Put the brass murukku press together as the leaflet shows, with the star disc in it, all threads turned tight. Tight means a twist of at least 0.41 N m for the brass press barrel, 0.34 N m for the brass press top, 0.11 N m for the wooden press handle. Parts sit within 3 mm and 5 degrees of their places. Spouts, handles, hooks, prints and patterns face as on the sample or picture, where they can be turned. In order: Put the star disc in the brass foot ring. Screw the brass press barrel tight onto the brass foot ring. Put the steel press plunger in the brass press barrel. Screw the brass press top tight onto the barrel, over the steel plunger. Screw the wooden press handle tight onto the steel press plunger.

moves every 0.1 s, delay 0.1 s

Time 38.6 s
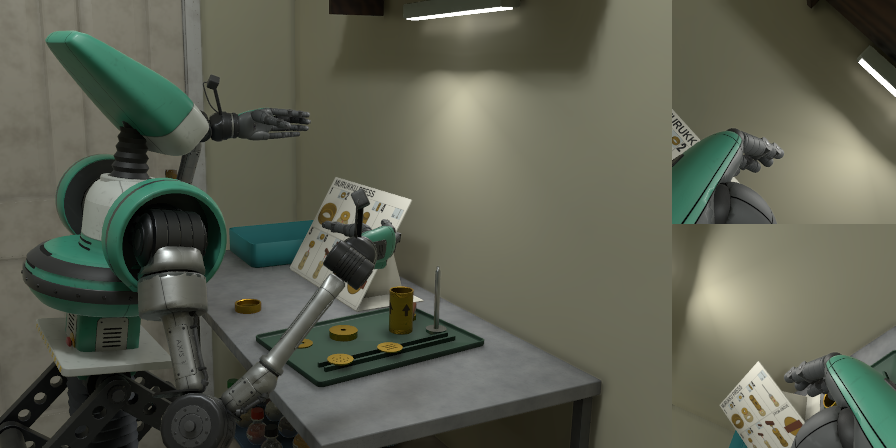C513 R510573574460495591591509540096t515488623i521606624m504606625r487607622l472604602e450632493 L477533672594509468467510406096t515512623i521394624m504394625r487393622l472396602e392608685

hold
Rm500498500
Ri498500500m500481499r500489501l500498501
Ri496500500m500456485r500458494l502476507
Ri495500500m502444462r502436467l506446496
Rm502457456r503447447l507438468
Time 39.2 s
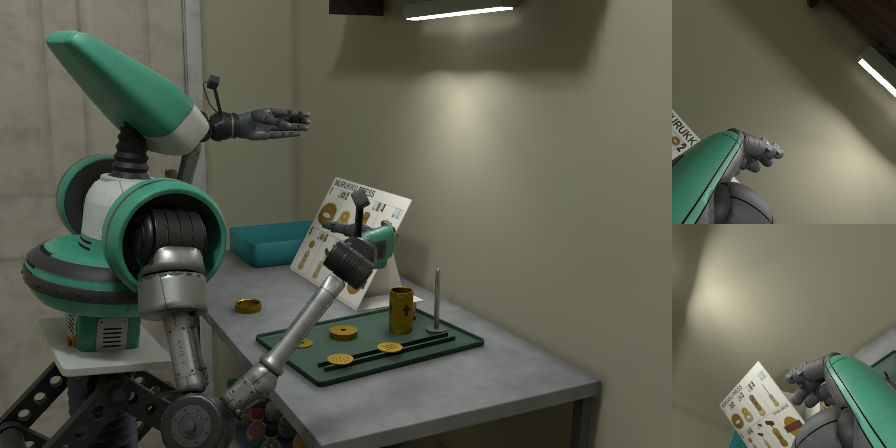C513 R510573574460495591591509540087t515488623i518605624m504574618r487579621l473591608e450632493 L477533672594509468467510406096t515512623i521394624m504394625r487393622l472396602e392608685

Ri498500500m502481467r502475452l504461454
Rm501495486l501487464
Rm500498493l501500483
Rm500500495r500500498l501500495
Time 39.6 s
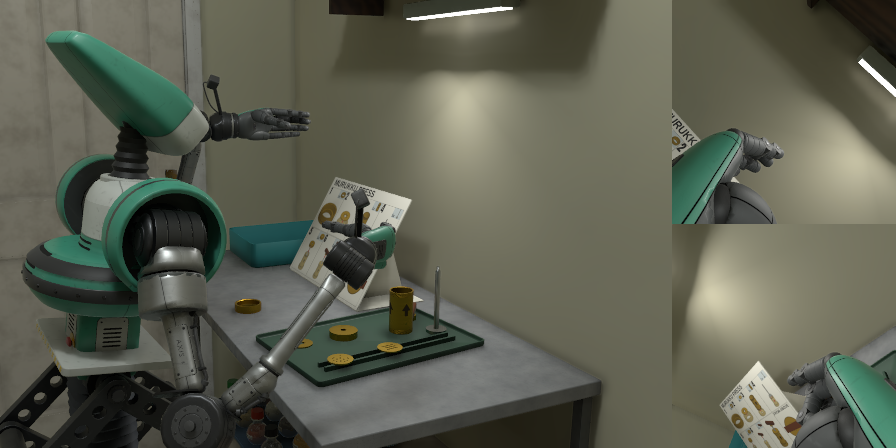C513 R510573574460495591591509540072t515488623i516605624m506544579r490540568l478539564e450632493 L477533672594509468467510406096t515512623i521394624m504394625r487393622l472396602e392608685

Rl501500496 Lm500502500
Rl500500498 Li498500500m500519499r500511501l500502501
Li496500500m500544485r500542494l502524507
Li495500500m501556462r502564467l506554496
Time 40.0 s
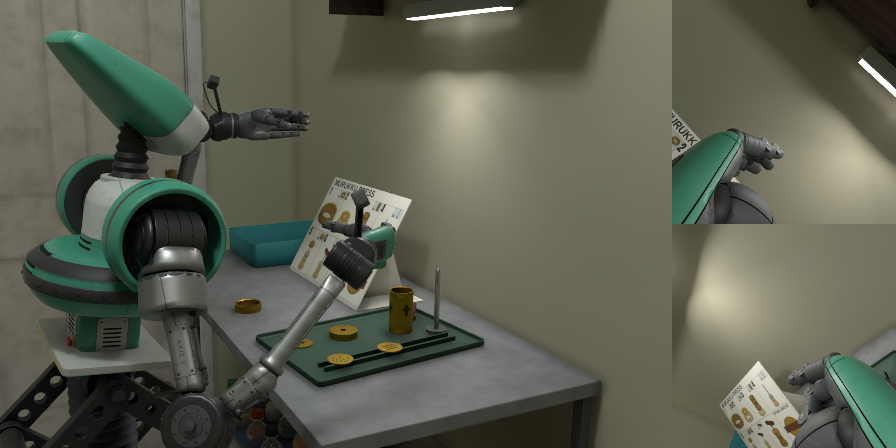C513 R510573574460495591591509540072t515488623i516605624m506544574r490540567l479539560e450632493 L477533672594509468467510406096t515512623i520394624m504405625r487399622l472397603e392608685

Lm502543456r503553448l507562468
Li498500500m502519467r502525453l504540454
Ll502513464
Lm501501493r500500492
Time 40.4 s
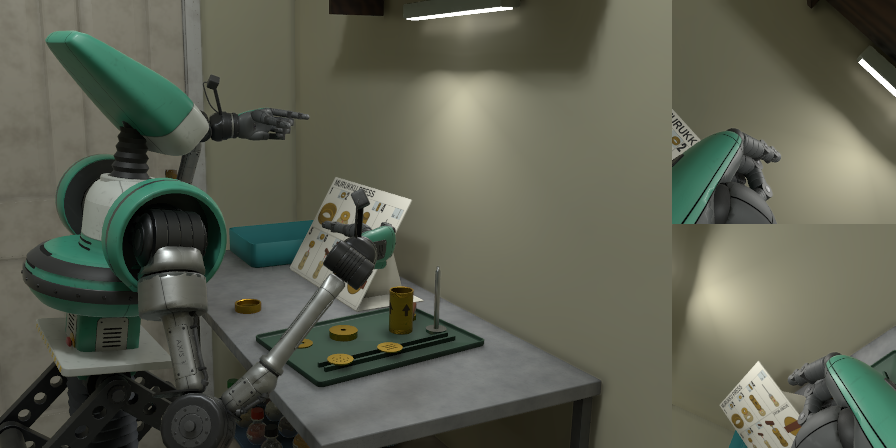C513 R510573574460495591591509540072t515488623i516605624m506544574r490540567l478539560e450632493 L477533672594509468467510406071t515512623i516396624m506456580r490460571l478462570e392608685

Lm500500496
Lr500500498l501500498 B500502500
B499509501
Ll500500498 B498518503
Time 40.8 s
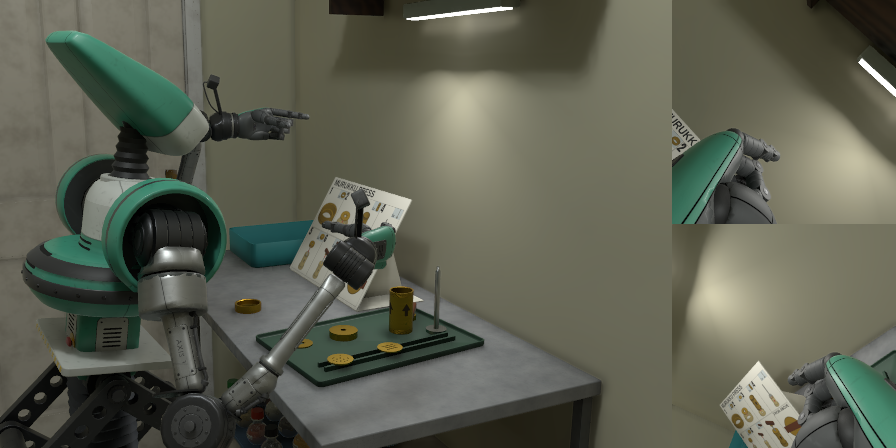C513 R510573574460495591591509540072t515488623i516605624m506544574r490540567l478539560e450632493 L477533672594509468467510406072t515512623i516395624m506456575r490460567l479461563e392608685

Ll500500498 B497527504
B496534505
B495541505
Ll500500499 B494547506
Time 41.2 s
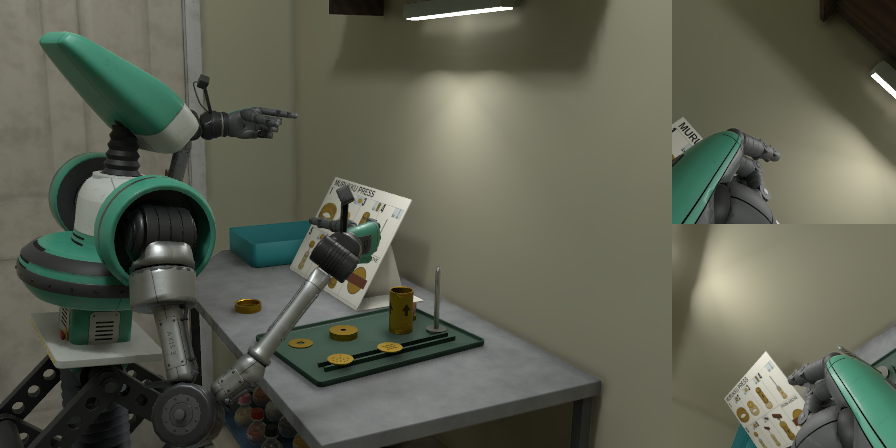C513 R502573586459495591590509542072t515488623i516605624m506544574r490540567l478539560e445632502 L468533683595509469468510406072t515512623i516395624m506456575r490460566l479461560e384608694

B494552507
B494554508
B494556507
B493556507
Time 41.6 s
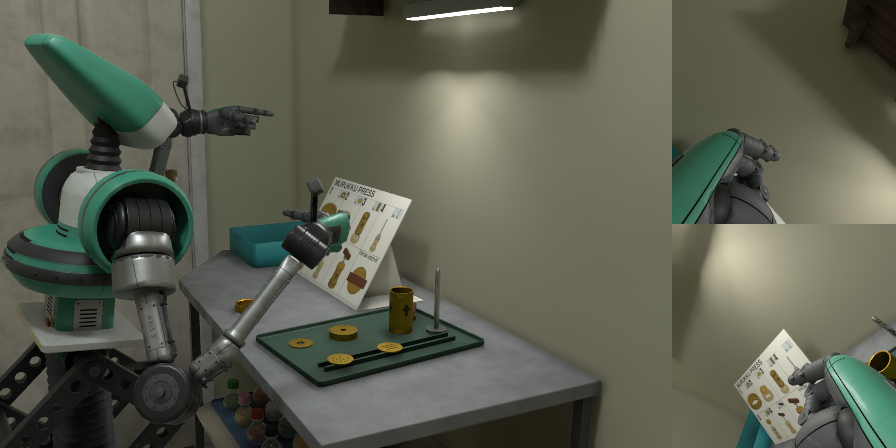C513 R488573606457495590590509543072t515488623i516605624m506544574r490540567l478539560e433632521 L452533703595509471470510405072t515512623i516395624m506456575r490460566l478461560e368608711

B493555507
B494552508
B495548507
B495543506
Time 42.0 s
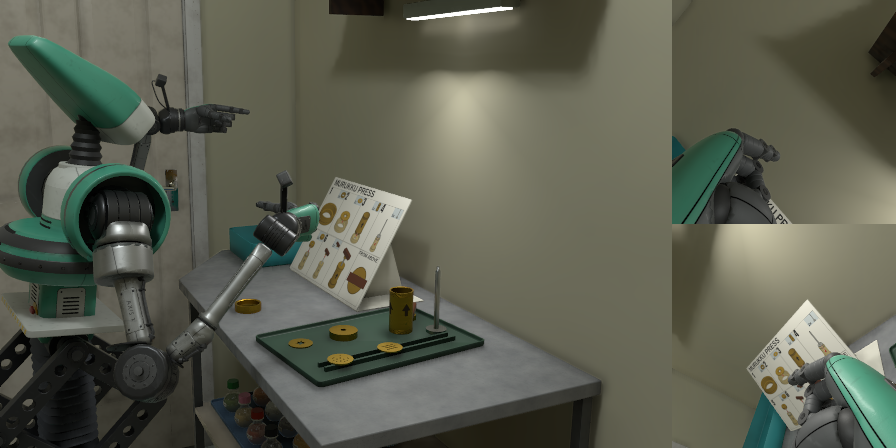C513 R473573626455495589589509545072t515488623i516605624m506544574r490540567l478539560e419632540 L434533723596509473472510404072t515512623i516395624m506456575r490460566l478461560e351608729

B496536504
B497528504
B498520503
B498511502
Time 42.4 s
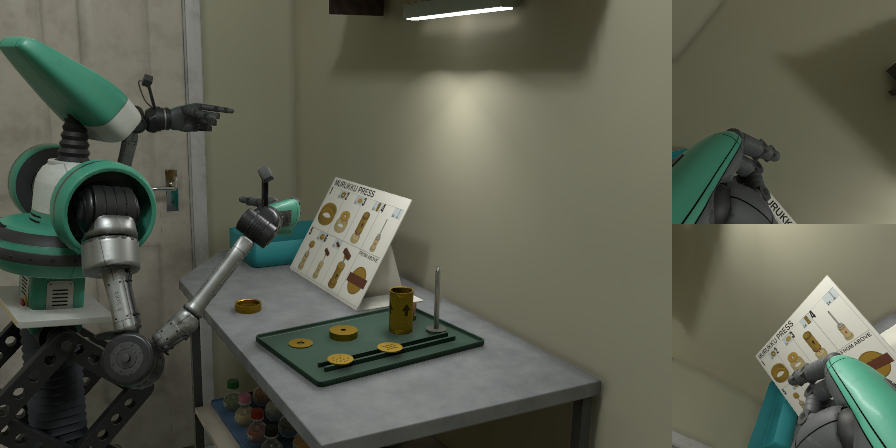C513 R463573639454495589588509547072t515488623i516605624m506544574r490540567l478539560e410632553 L423533735596509474473510404072t515512623i516395624m506456575r490460566l478461560e339608741

hold
hold
hold
hold
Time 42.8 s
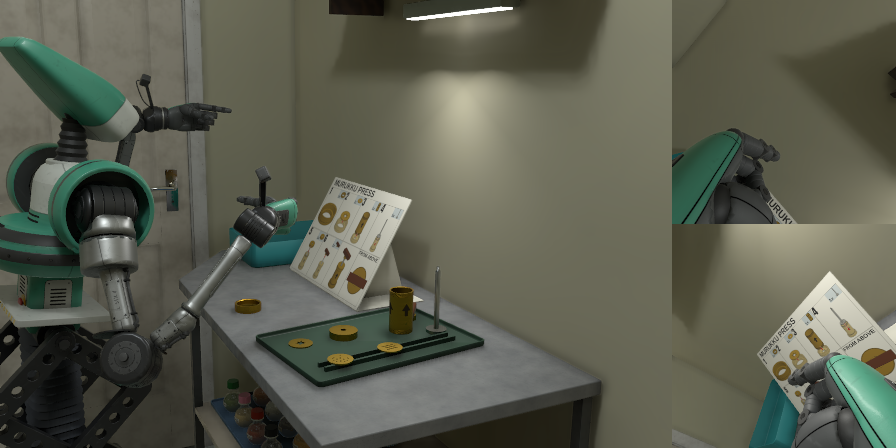C513 R462573640454495588588509547072t515488623i516605624m506544574r490540567l478539560e408632555 L423533735596509474474510404072t515512623i516395624m506456575r490460566l478461560e336608743

hold
hold
hold
hold
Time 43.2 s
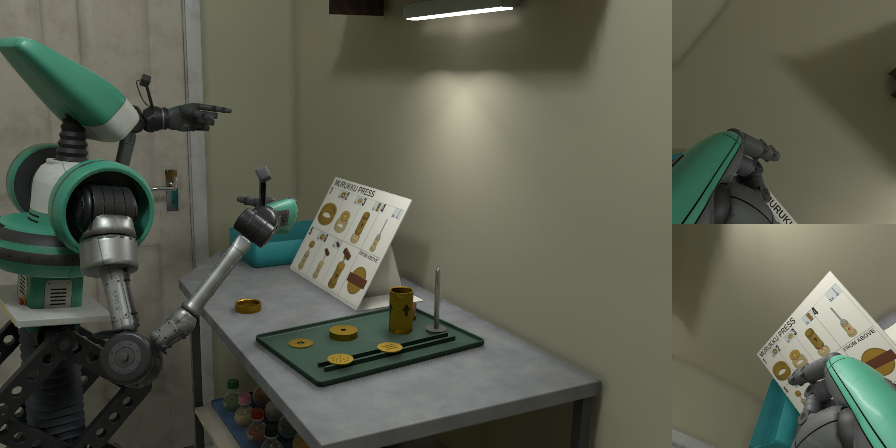C513 R462573640454495588588509547072t515488623i516605624m506544574r490540567l478539560e408632555 L422533736596509474474510404072t515512623i516395624m506456575r490460566l478461560e336608743

hold
hold
R501503498497501499500t500505501i499496501
R503507494494502497500t500510501i499490501
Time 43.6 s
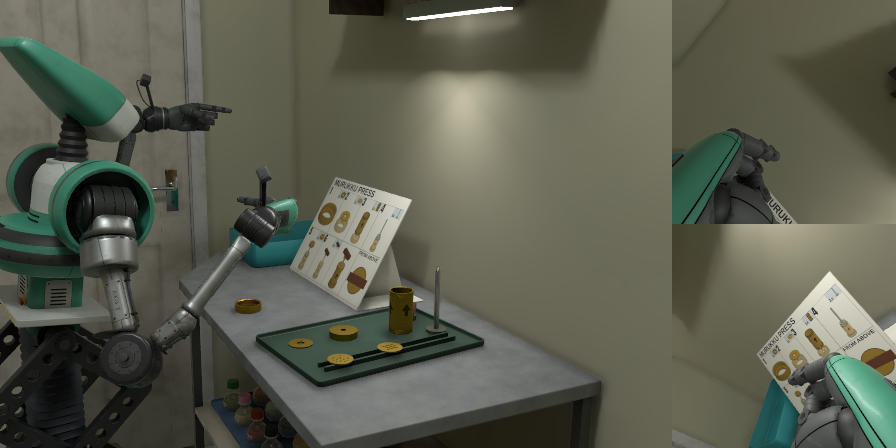C513 R462573640454495588588509547072t515488623i516605624m506544574r490540567l478539560e408632555 L423533736596509474474510404072t515512623i516395624m506456575r490460566l478461560e336608743

R506514488488504495500t500511501i500489501
R510521483482506492500t500511500i500487497
R512528479476508490500t500511495i500487490
R514532476473510489500t500512487i500490489
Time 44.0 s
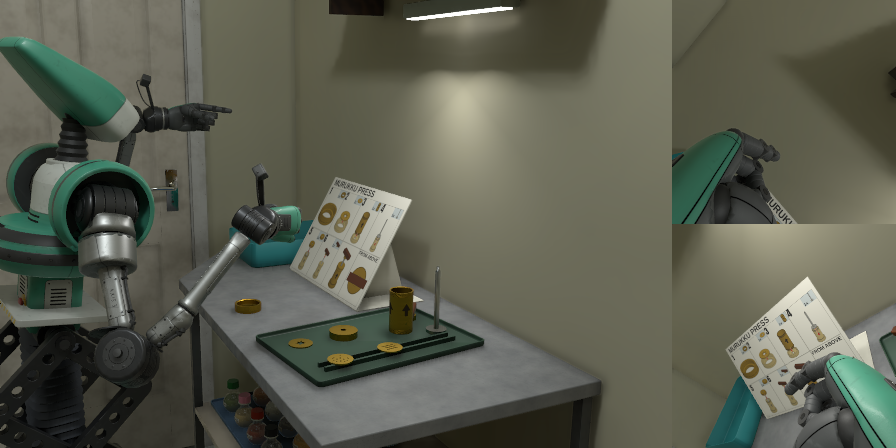C513 R466581634461518590592510538051t515501624i515590624m506544574r490540567l478539560e408629550 L423533736596509474474510404072t515512623i516395624m506456575r490460566l478461560e336608743

R515534475471510489500t500508490
R515535475469509489500t500502495i500498494
R515536476468510491500t500501497i500499498
R515537477468510493500t500505497i500496498m500500499r500501499l501500499
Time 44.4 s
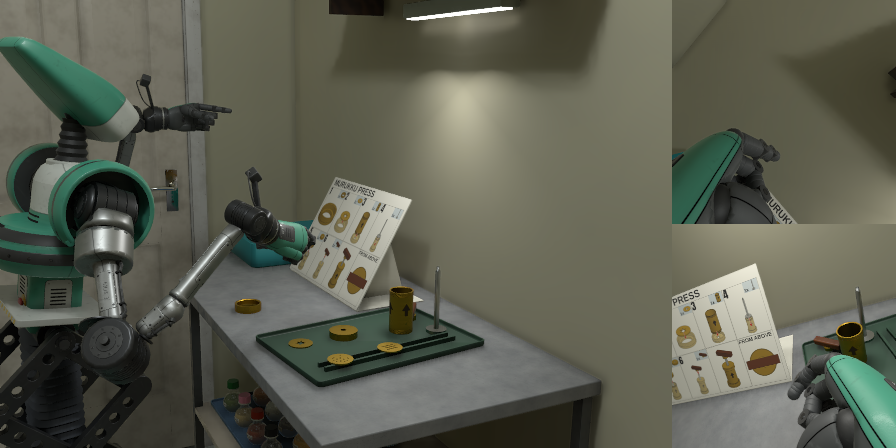C513 R473598624480560577598507520037t515511614i515581612m506544574r490540567l478539560e406622540 L423533736596509474474510404072t515512623i516395624m506456575r490460566l478461560e336608743

R515536477468510494500t500502496i500500499m500499500l501500500
R515537478468510494500t500503500i501497499
R512541483468510496500t500499498i500501499m500500501
R509543490468510497500
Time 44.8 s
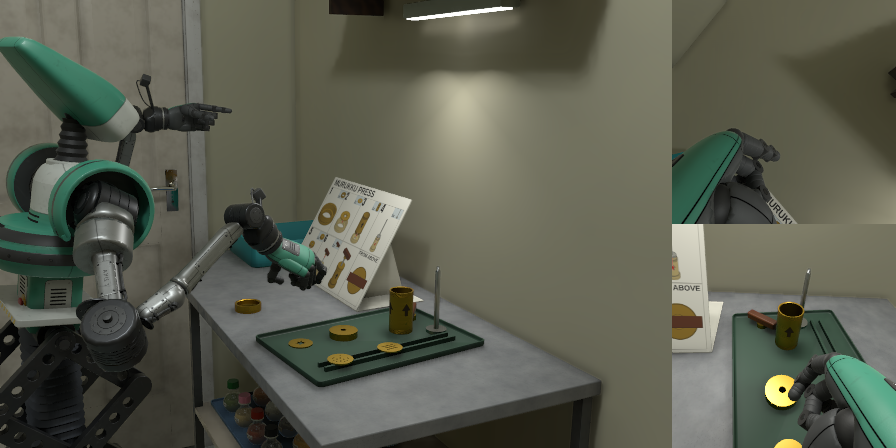C513 R480615613495590543600504502032t515514611i516579611m506543574r490540566l479539560e409611532 L423533736596509474474510404072t515512623i516395624m506456575r490460566l478461560e336608743

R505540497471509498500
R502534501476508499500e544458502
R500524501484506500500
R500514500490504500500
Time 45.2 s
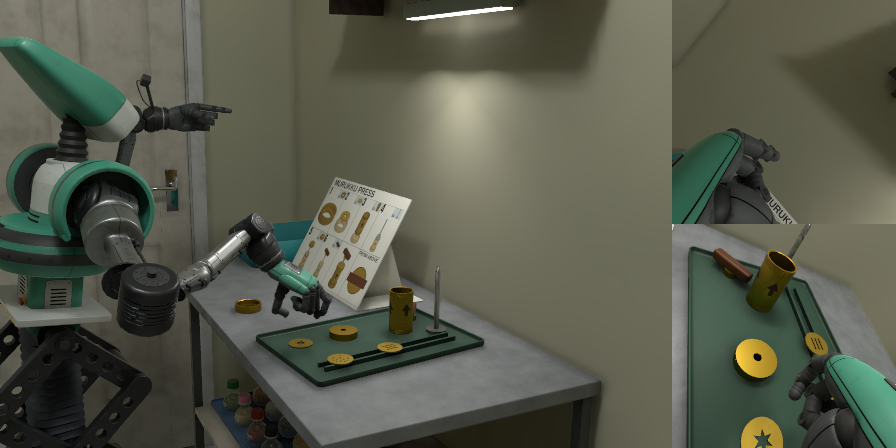C513 R482632610500600506599500489034t515513609i515580611m506544574r490541566l479539560e424595530 L423533736596509475474510404072t515512623i516395624m506456575r490460566l478461560e336608743

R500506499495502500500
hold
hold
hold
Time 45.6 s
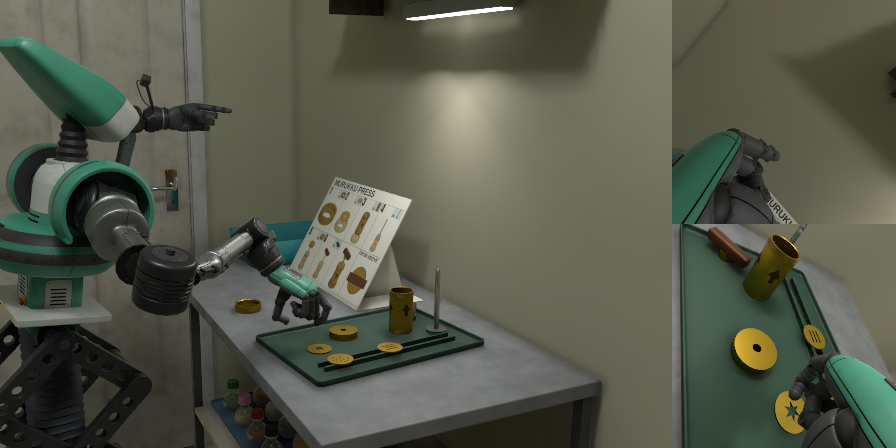C513 R482635610500600500599500486034t515513609i515580611m506544574r490541566l479539560e431587531 L423533736596509474474510404072t515512623i516395624m506456575r490460566l478461560e336608743

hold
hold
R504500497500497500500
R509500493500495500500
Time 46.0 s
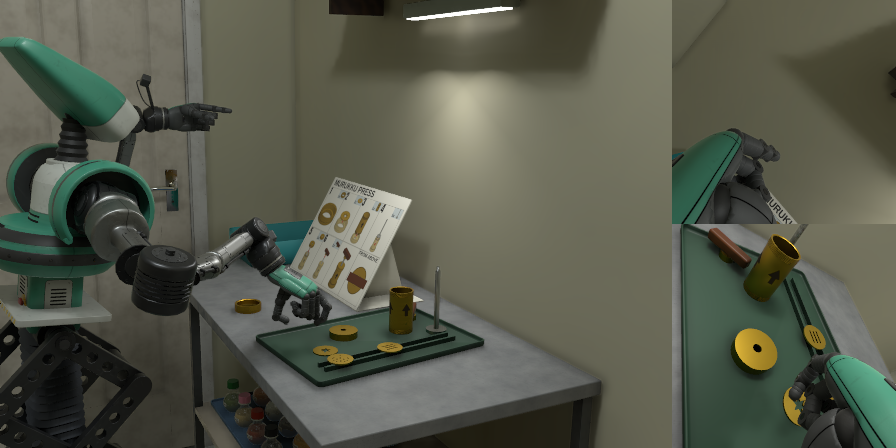C513 R482635610500600500599500487034t515513609i515580611m506544574r490541566l479539560e431587531 L423533736596509474474510404072t515512623i516395624m506456575r490460566l478461560e336608743

R516500486500492500500
R521499481500490500500
R518500483500491500500
R512500489500494500500
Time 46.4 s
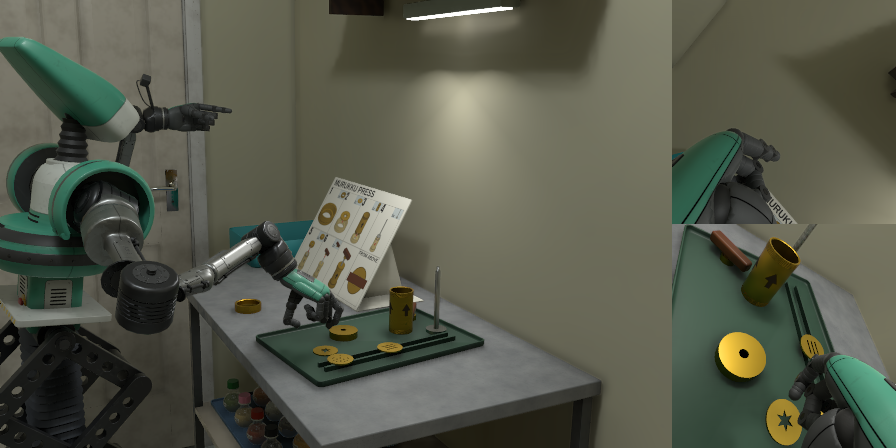C513 R490634604500600500600500499034t515513609i515580611m506544574r490541566l479539560e424594529 L423533736596509474474510404072t515512623i516395624m506456575r490460566l478461560e336608743

R506499495
hold
hold
R500500500
hold
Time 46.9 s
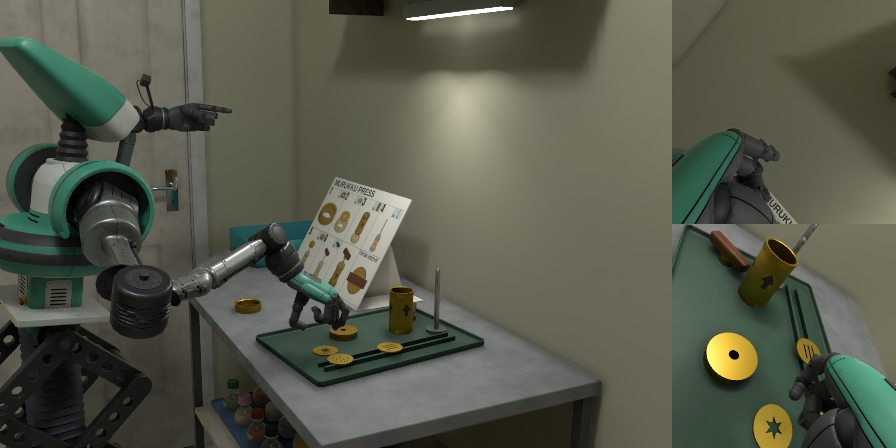C513 R492634602500600500600500503034t515513609i515580611m506544574r490541566l479539560e422595529 L423533736596509474474510404072t515512623i516395624m506456575r490460566l478461560e336608743

R503500498
R506500496501501500500
R507499494501502499500
R506499495
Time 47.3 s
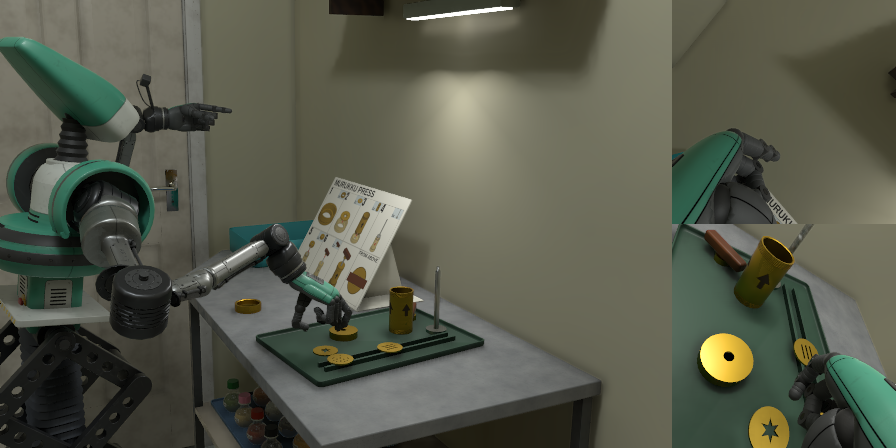C513 R494635601500600501600500502034t515513609i515580611m506544574r490541566l479539560e421596529 L423533736596509474474510404072t515512623i516395624m506456575r490460566l478461560e336608743

R504500497
hold
hold
hold
R500503499 L502504498501501501500t500495501i499505501
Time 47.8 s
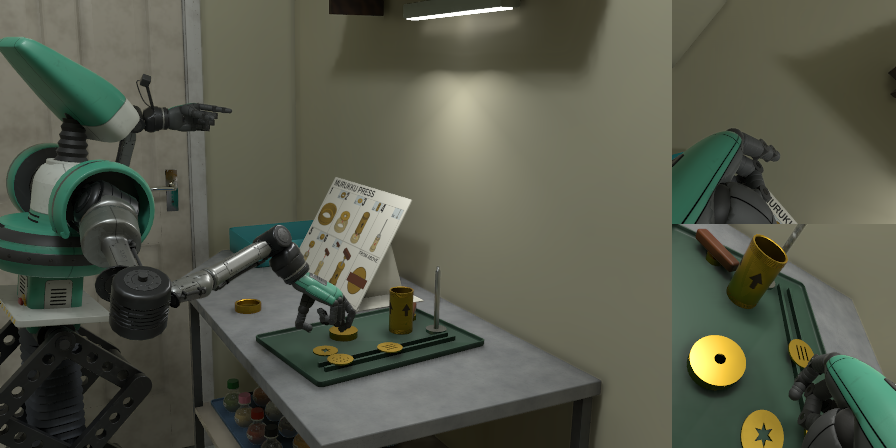C513 R495635599501600501600499501034t515513609i515580611m506544574r490541566l479539560e421596529 L423533736596509474474510404072t515512623i516395624m506456575r490460566l478461560e336608743

R500507499 L505510496501503502500t500489501i499511501
R500513499 L510520493502505503500t500492501i500508501
R500518500 L515529490503507505500t500494500i500506500
R499518500 L520538487504509507500t500497501i500503501m500500499
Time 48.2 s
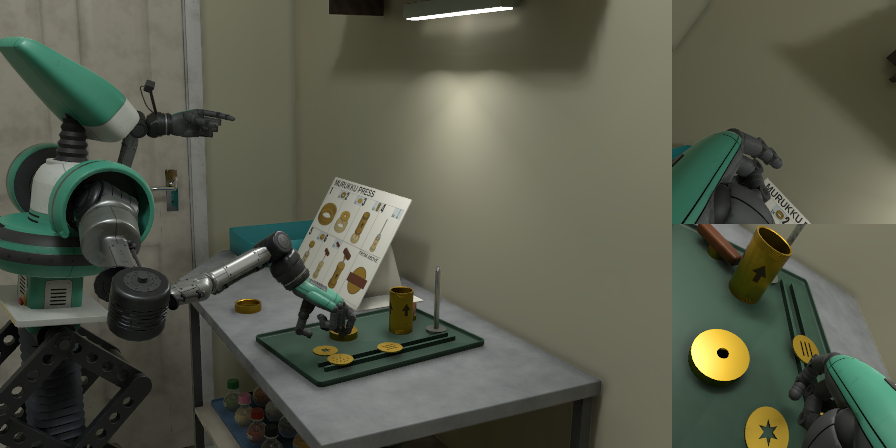C513 R495639599501600501600499501034t515513609i515580611m506544574r490541566l479539560e421596528 L426540733594513470468511406058t515503624i515404625m506456575r490460566l478461560e335611741

R500515500 L522543485505511507500t500492501i500508501m500500498r500500498l501499498
R500511500 L523545484505511507500t500498500i500503500m500500499r500499500l501500500
R500507500t501503498i501497497 L523546484505511508500t500495500i500505500m500501499r500500499l501500499
R500505500t501508497i501492497 L522546483505511508500t500502499i500496499m500500501r500500501l500500501e490505496
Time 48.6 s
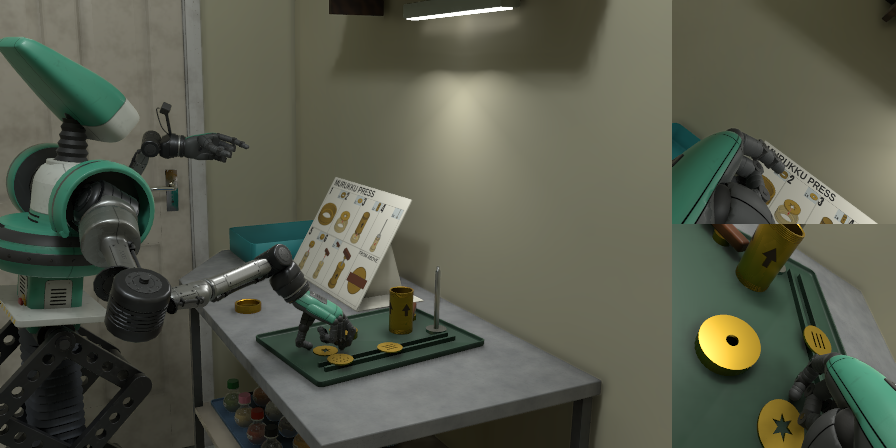C513 R495644599501600501600499501034t515513609i515580610m506544574r490541566l479539560e420597528 L435559726587525457453513413050t515498625i515410626m506456573r490460565l479461559e331617737

R500504500t500503499i500499499 L521546483505511508500e491503497
Rt500503500i500498499m500500498r500500499l500501498 L518547482505512508500m500500501e493504497
Ri500497499m500500497r500500497l500500497 L515548480506512508500
Rm500500497 L510548478506512509500
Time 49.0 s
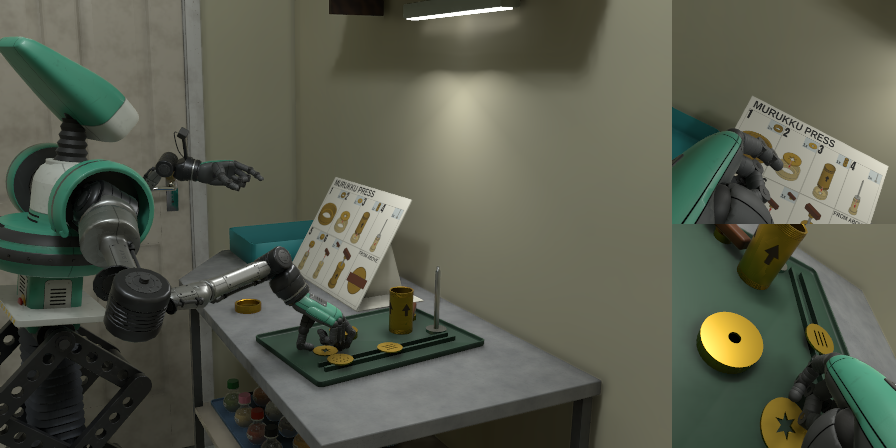C513 R495645599501600501600499501029t516517607i516577608m506544574r490541565l479539559e420597528 L443579718574538445437513423053t515499624i515407625m506456574r490460566l479461560e327619735

Rt501504499i501496499m500500497r500500497l501500497 L506547477505511509500
Rt501505499i501495499m500500497r500500497 L501547476505511508500
Rt501506498i501494498m500500497l501501498 L498546474505511508500
Rm500500497r500500497l500500498 L496546474505511508500
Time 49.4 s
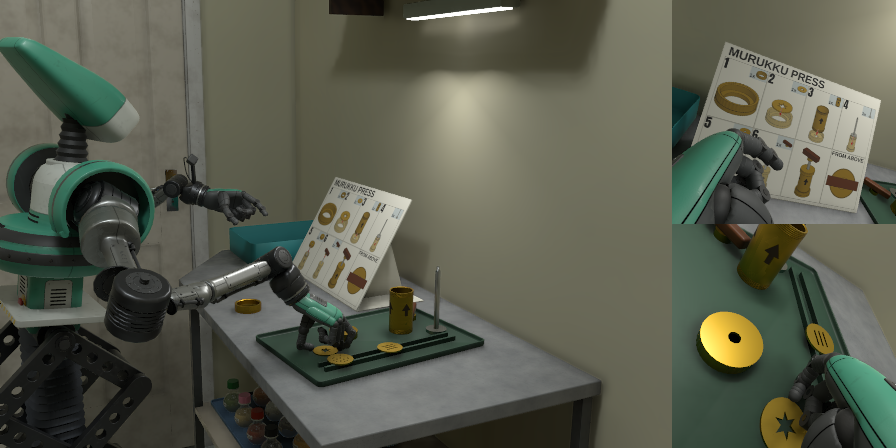C513 R495645599501600501600499501029t516516607i516577608m506544570r490540561l479539555e420597528 L444600708559551438424510436053t515499624i515407625m506456574r490460566l479461560e324621733

L495546474505511508500
Rm500500497r500501497l500500498 L494545473506512508500
L494545474505511508500
Rm500500497r500501498l500501498 L494541477505510507500
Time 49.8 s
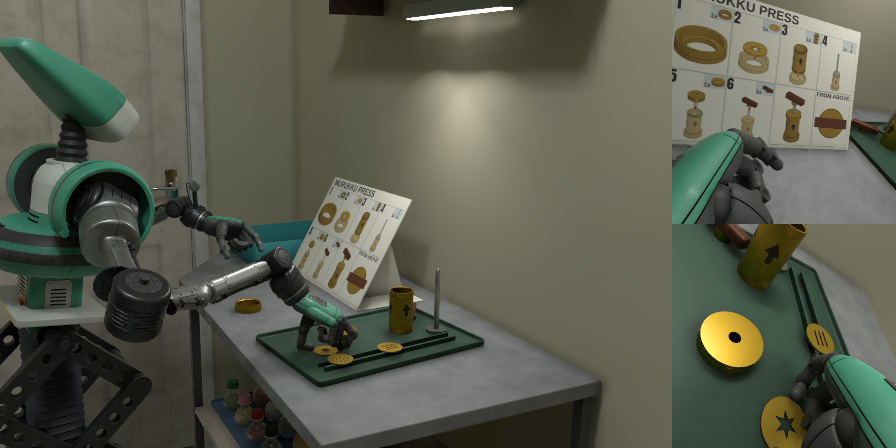C513 R495645599501600501600499501028t517517607i516578608m506544566r490541559l479540553e420597528 L441620696541562434413505451053t515500624i515407625m506456574r490460566l479461560e321622732

L495534480504509506500
Rm500501498r500501498l500501499 L497524485503506504500
L499514491502503503500
L499506496
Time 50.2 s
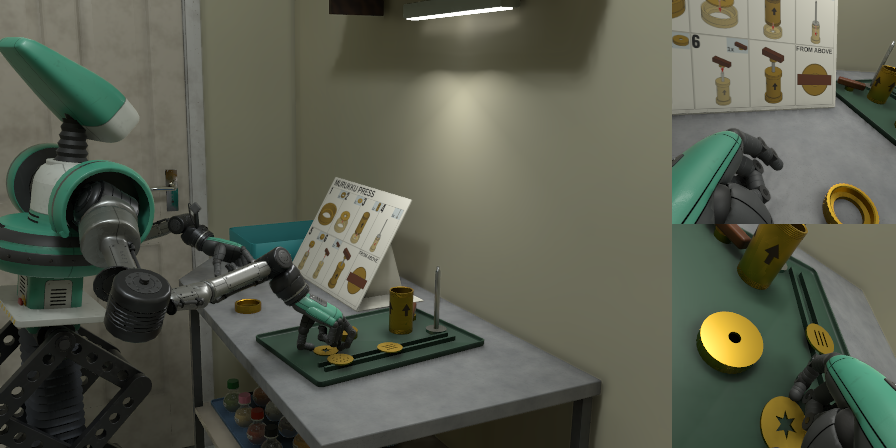C513 R495646599501600501600499501029t517517607i516578608m506544564r490542557l478541552e420597528 L438634688529568433408501461053t515500624i515407625m506456574r490460566l479461560e322624730

hold
L500500500
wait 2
R500498500
R500496500
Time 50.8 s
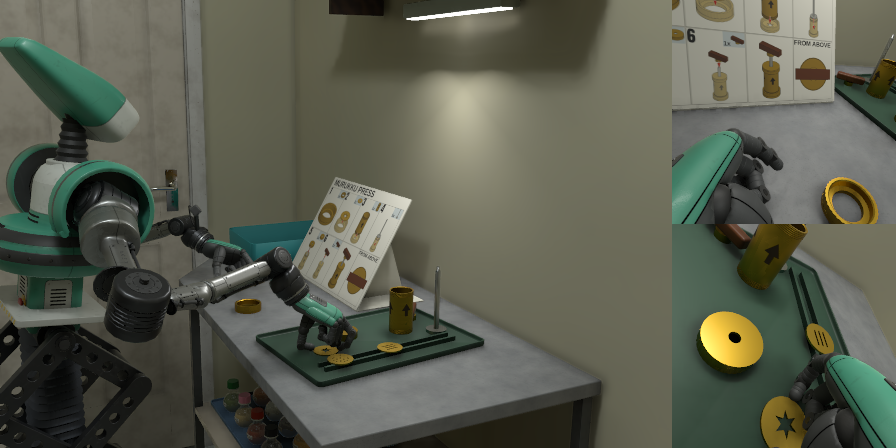C513 R495645599501600501600499501029t517517607i516578608m506545563r490542556l478541551e420597528 L438635688528569433408500461053t515500624i515407625m506456574r490460566l479461560e322624730

R500494500
R499492500
R499490500
R499490500
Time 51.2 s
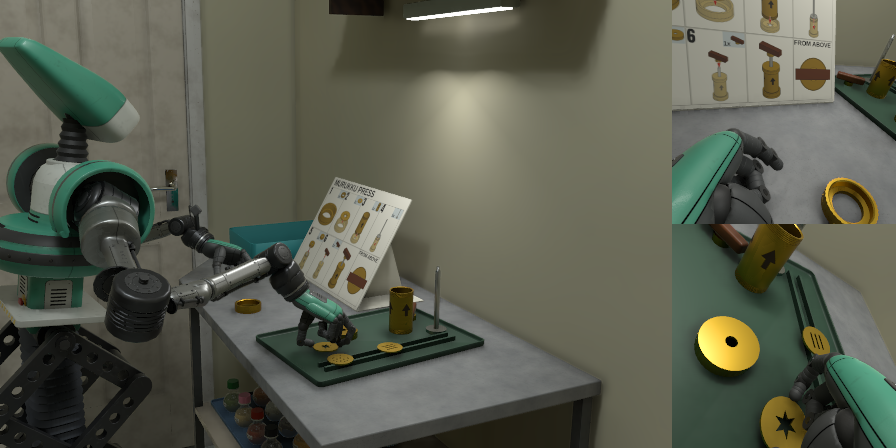C513 R495643599501600501600499501029t517517607i516578608m506545563r490542556l478541551e420597528 L438635688528569433408500461053t515500624i515407625m506456574r490460566l479461560e322624730

R498494504500499500500
R494497509500496501500
R488498517500492500500
R482499525500489500500
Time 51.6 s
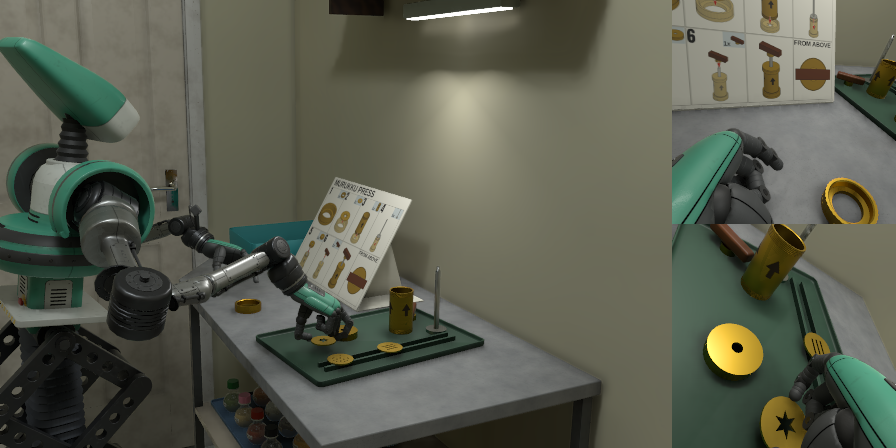C513 R493641602500600501600500505029t517517607i516578608m506545563r490542556l478541551e421596528 L438635688528569433408500461053t515500624i515407625m506456574r490460566l479461560e322624730

R477499533500486500500
R473498538500484500500
R471498541500483500500t499505499r499501500l500501499
R472498541500482500500
